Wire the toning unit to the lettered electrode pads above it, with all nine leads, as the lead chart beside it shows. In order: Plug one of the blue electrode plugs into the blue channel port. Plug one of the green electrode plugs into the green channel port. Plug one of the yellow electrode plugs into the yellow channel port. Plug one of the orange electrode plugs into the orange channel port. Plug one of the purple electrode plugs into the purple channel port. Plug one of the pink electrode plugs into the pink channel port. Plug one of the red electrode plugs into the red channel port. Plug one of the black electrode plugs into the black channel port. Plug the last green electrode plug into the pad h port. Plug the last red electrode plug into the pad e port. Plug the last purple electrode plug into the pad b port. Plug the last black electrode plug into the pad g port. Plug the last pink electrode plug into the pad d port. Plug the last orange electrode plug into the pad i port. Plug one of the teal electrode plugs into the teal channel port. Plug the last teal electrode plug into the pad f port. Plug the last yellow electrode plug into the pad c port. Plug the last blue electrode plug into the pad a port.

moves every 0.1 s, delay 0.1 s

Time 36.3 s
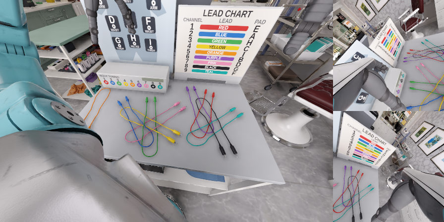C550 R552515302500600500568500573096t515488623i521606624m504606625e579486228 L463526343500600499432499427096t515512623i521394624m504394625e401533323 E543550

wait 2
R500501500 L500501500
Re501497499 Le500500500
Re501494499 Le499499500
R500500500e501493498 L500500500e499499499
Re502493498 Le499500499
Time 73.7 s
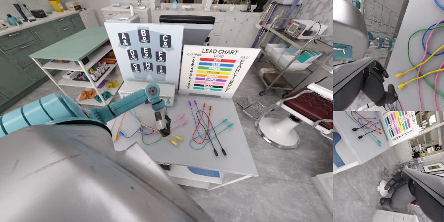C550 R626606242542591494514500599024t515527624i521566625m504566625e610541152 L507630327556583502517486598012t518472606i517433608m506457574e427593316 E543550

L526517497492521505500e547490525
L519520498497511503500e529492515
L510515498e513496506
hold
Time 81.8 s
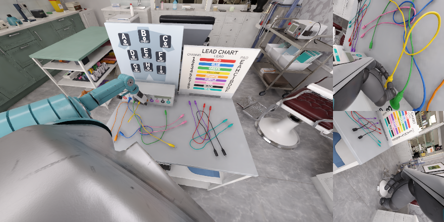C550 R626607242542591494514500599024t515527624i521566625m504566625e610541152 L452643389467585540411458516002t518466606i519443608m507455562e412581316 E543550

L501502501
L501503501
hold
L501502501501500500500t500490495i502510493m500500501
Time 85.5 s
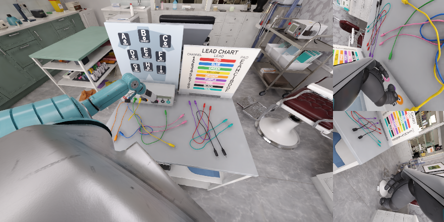C550 R626606242542591494514500599024t515527624i521566625m504566625e610541152 L474631379479586546403475503013t518473606i517433608m507457573e412587310 E543550

L550510486506489486500e530534478
L539517489506491488500
L525520493505493491500
L512514497503496495500
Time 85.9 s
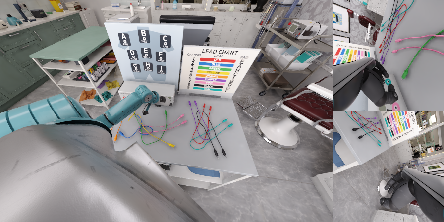C550 R626607242542591494514500599024t515527624i521566625m504566625e610541152 L495635373489586550401495486013t518473606i517433608m507456574e424601302 E543550

L503506499
hold
hold
hold
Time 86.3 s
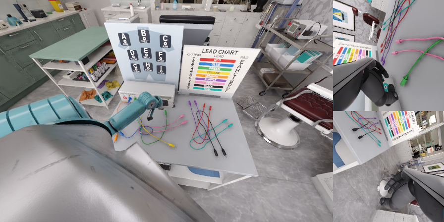C550 R626606242542591494514500599024t515527624i521566625m504566625e610541152 L498639373491585552402500483013t518473606i517433608m507456574e427604298 E543550

hold
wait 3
L499513500500502500500
L499526499500503499500
L499529499
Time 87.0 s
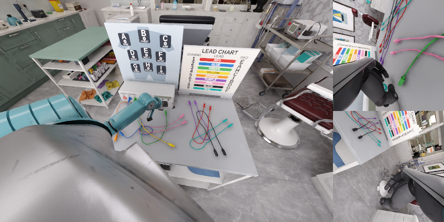C550 R626606242542591494514500599024t515527624i521566625m504566625e610541152 L498642373492585552401500485013t518473606i517433608m507456574e426603298 E543550

L500524499500501500500
L500517499
L500510500
L500505500
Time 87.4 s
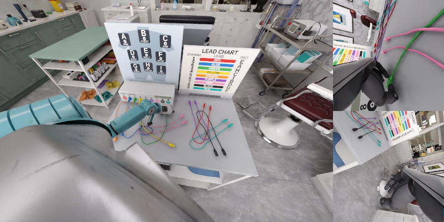C550 R626606242542591494514500599024t515527624i521566625m504566625e610541152 L498652372493585552401500486013t518473606i517433608m507456574e427604297 E543550

hold
hold
Lt500495500i501505500
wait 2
Li500505500
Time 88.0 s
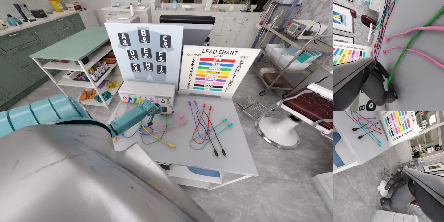C550 R626607242542591494514500599024t515527624i521566625m504566625e610541152 L498652373493585553401501486008t518469606i518437608m507456574e427604297 E543550

Lt500499500
Lt500498500i500504500
Li500500501
Lt501495497i501506497m500500499
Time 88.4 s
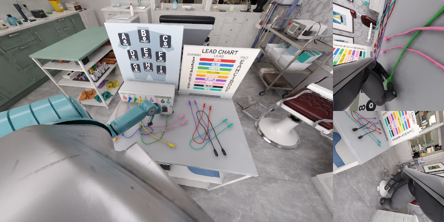C550 R626606242542591494514500599024t515527624i521566625m504566625e610541152 L498652373493585553401501486004t518467606i518441607m507456574e427604297 E543550

Lt502488494i503512493m500500497
Lt502483490i504517489
Lm500500497
Lt502482490i502518489m500500497
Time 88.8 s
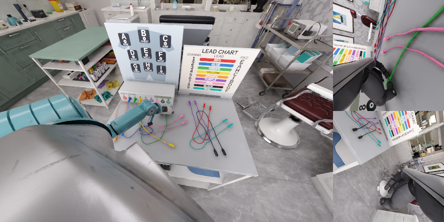C550 R626606242542591494514500599024t515527624i521566625m504566625e610541152 L498652373493585553401501486002t518466605i520442607m507456571e427604297 E543550

Lm500500497
Lm500500497
Lm500500497
L500494498500501500500
